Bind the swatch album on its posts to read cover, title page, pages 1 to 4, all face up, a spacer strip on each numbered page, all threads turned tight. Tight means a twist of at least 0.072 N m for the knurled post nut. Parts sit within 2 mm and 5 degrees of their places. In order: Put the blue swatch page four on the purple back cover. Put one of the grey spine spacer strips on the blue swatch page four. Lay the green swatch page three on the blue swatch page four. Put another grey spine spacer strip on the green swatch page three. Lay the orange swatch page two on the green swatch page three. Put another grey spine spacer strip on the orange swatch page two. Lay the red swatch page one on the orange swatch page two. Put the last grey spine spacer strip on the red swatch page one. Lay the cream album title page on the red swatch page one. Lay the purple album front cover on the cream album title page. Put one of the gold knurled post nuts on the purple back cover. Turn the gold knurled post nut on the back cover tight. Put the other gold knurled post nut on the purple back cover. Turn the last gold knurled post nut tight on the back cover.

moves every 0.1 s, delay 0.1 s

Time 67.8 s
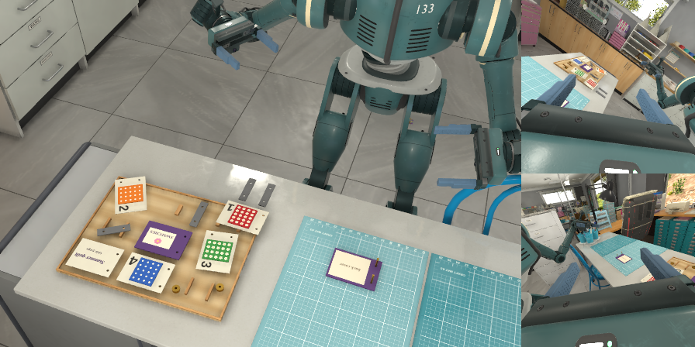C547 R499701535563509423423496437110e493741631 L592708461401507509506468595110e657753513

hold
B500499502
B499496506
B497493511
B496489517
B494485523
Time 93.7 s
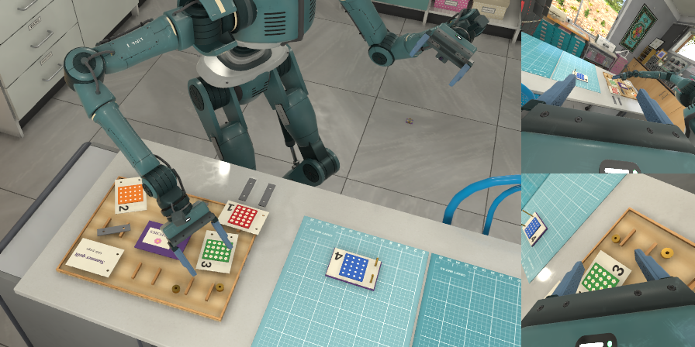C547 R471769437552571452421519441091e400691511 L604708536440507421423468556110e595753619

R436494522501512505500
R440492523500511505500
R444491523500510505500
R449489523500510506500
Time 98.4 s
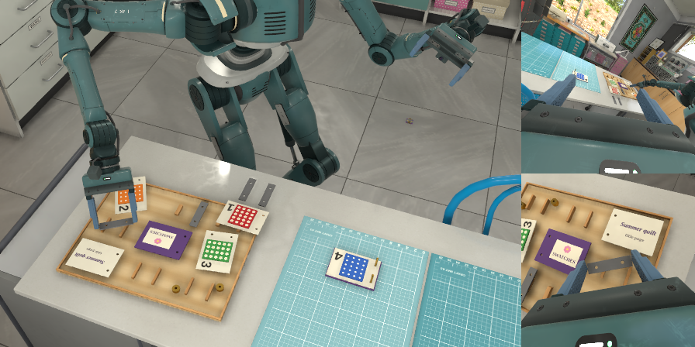C547 R418767459516578439403500474079e386684553 L604708536440507421423468556110e595753619

R553500490500491500500e500517478
R554501490500490499500e504516472
R553500489500490499500e506513467
R553499489500490500500e508508463
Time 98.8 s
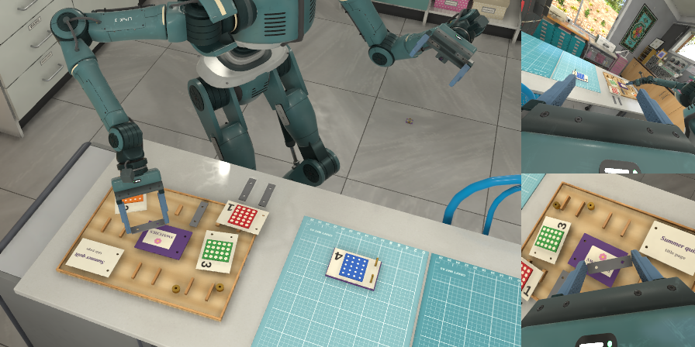C547 R442765455525578442408500460079e388692540 L604708536440507421423468556110e595753619

R554500490500490500500e511507460
R553500491500491500500e514506459
R553500490500491500500
R553500490500490500500
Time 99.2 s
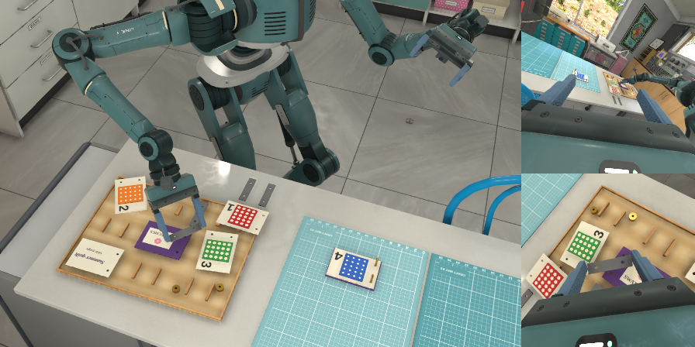C547 R462765452532578446414500449079e392694527 L604708536440507421423468556110e595753619

R554499490500490500500
R553499490500491499500
R553499490500491499500
R552499490500490500500
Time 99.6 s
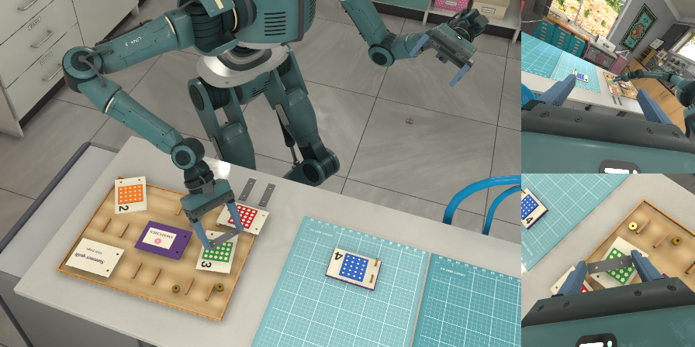C547 R485765448539578451422500437079e402692508 L604708536440507421423468556110e595753619

R553499490500490500500
R554499490500490500500
R553499490500491499500
R553499491500491499500
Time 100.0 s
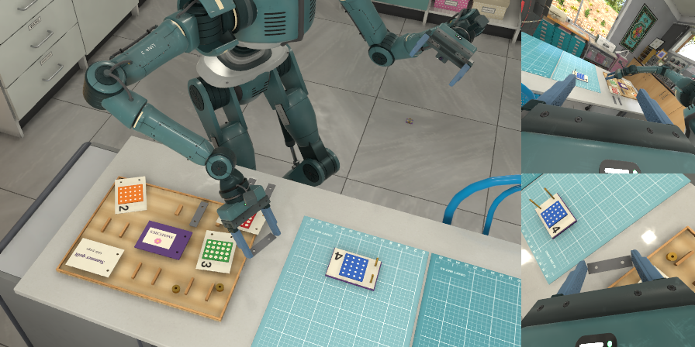C547 R507765444546578458432500427079e418690492 L604708536440507421423468556110e595753619

R553499491500490500500
R554499491500490500500
R553499491500490500500
R553499491500491500500e548498486
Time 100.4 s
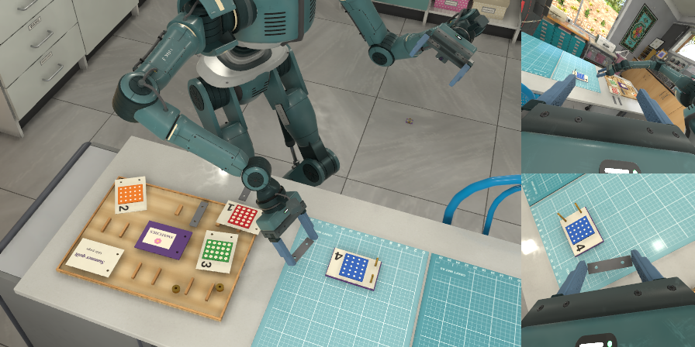C547 R530765440552578465443501418079e437689482 L604708536440507421423468556110e595753619

R553499490499491499500e550499489
R552500490499491499500
R551502491500490500500
R550503491500490500500
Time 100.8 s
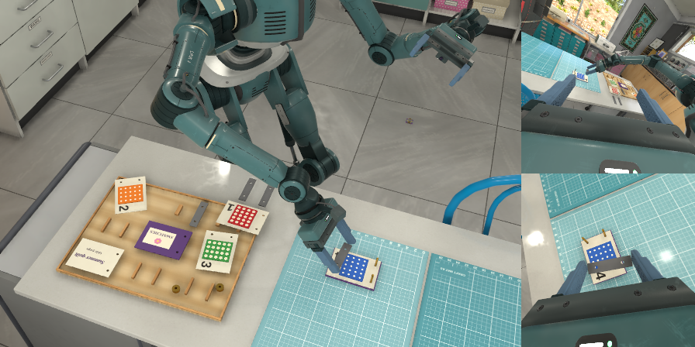C547 R552765437556578472454500411079e458689478 L604708536440507421423468556110e595753619

R542504493500492500500
R530504495500495500500
R518502497500497499500
R508502498
